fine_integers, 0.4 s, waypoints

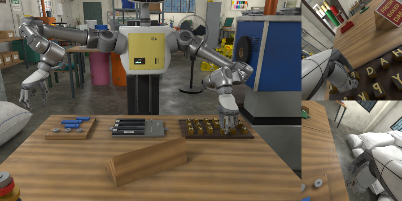R 525 -520 133, 0 0 -100, 61 -79 0, 29, tips 15 28 134, 25 73 135, 7 73 135, -11 44 72. L 657 262 32, 2 0 -100, -100 3 -2, 15, tips 15 -29 134, 17 -73 136, 7 -47 80, -11 -43 72. Base. Camera 1478 -184 478, -93 14 -34, 15 99 0
52478,-51992,13272,-29713,-10065,-17,2894,1488,2800,13387,2534,7340,13546,663,7289,13486,-1098,4351,7151,65669,26209,3160,-21805,22417,-254,1518,1495,-2859,13411,1658,-7284,13560,686,-4710,8047,-1101,-4325,7153,0,0,0

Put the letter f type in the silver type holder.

52569,-52069,13190,-29714,-10065,-17,2888,1430,2757,13392,2554,7297,13549,688,7265,13515,-1098,4383,7154,65666,26215,3153,-21835,22427,-211,0,1598,-3375,13412,1677,-6575,13569,673,-4643,8001,-1023,-4364,7002,-33,8,2
